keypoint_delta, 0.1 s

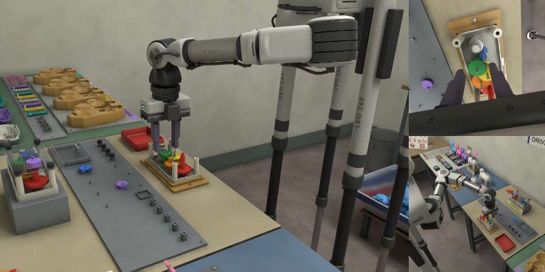R -85 390 897, 0 100 -1, 85 1 52, 40. Base. Camera 457, 1 38 93, 100 -3 0

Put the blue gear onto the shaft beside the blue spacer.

R479481498
